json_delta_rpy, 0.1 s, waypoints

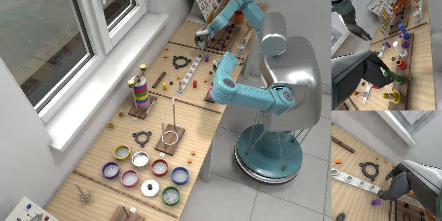R 541 -244 152, 0 0 -100, 86 -50 0, 25, tips 14 19 124, 15 74 125, 6 44 74. L 425 -56 95, 0 0 -100, -49 87 0, 7, tips 16 -32 123, 15 -62 125, 7 -45 64. Base. Camera 467 1139 1177, 15 -63 -76, -98 -17 -5

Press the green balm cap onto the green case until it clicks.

{"right": {"position": {"x": -0.2, "y": 0.2, "z": -0.5}, "rotation": {"roll": -0.1, "pitch": -0.2, "yaw": 0.9}, "grip": 0.25, "thumb": {"thumb_x": 0.1, "thumb_y": 0.1, "thumb_z": 0.0}, "index": {"index_x": -0.1, "index_y": -0.2, "index_z": 0.0}, "middle": {"middle_x": 0.0, "middle_y": 0.1, "middle_z": 0.2}}, "left": {"position": {"x": -0.4, "y": -0.6, "z": -19.4}, "rotation": {"roll": -0.4, "pitch": -0.2, "yaw": 0.1}, "grip": 0.00, "thumb": {"thumb_x": 6.7, "thumb_y": -45.6, "thumb_z": -27.2}, "index": {"index_x": 10.7, "index_y": 45.7, "index_z": -31.8}, "middle": {"middle_x": 0.0, "middle_y": -0.4, "middle_z": -0.9}}, "base": {"forward": 0.0, "left": 0.1, "turn_left": 0.0}}
